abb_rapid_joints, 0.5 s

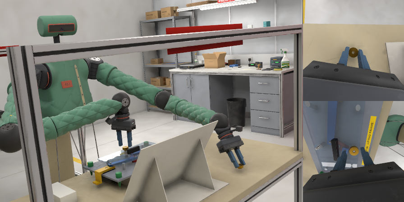R joints 62 44 -70 120 -108 99 154, 648 -140 125, 0 0 -100, -99 -12 0, 43. L joints 66 12 -63 46 -126 51 5, 1142 50 36, 55 -25 -80, -43 -91 0, 27. Torso joints 755. Base. Camera 1702 -1302 616, -59 78 -18, 81 59 -8
T_ROB_R: MoveAbsJ [62.0,44.1,-70.3,120.2,-108.4,99.1,154.4], vmax, fine, tool0;
T_ROB_R: g_MoveTo 43.1;
T_ROB_L: MoveAbsJ [65.7,11.8,-62.9,46.3,-125.6,50.7,5.4], vmax, fine, tool0;
T_ROB_L: g_MoveTo 27.0;
Set_torso [755.3];
Set_base [0.0,0.0,0.0];

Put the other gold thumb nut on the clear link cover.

T_ROB_R: MoveAbsJ [68.5,49.5,-71.5,119.8,-108.9,105.0,134.2], vmax, fine, tool0;
T_ROB_L: MoveAbsJ [65.9,17.7,-64.3,66.7,-131.6,60.9,22.1], vmax, fine, tool0;
T_ROB_L: g_MoveTo 17.0;
